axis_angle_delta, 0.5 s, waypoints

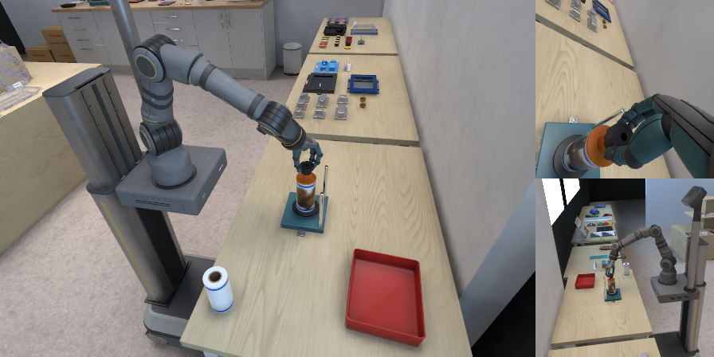R 502 -9 189, 0 -1 -100, 68 73 -1, 32, tips 13 16 104, 18 60 106, 3 62 106. Base. Camera 591 -702 708, -22 75 -63, 97 23 -6

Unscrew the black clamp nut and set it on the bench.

position: 0.0 -0.3 0.1; rotation: 0.01 0.00 1.00 66.3; gripper: 1.7; thumb: 0.1 3.2 -1.2; index: -0.1 -2.2 -0.7; middle: 0.1 -1.5 -0.5
base: 0.0 0.0 0.0
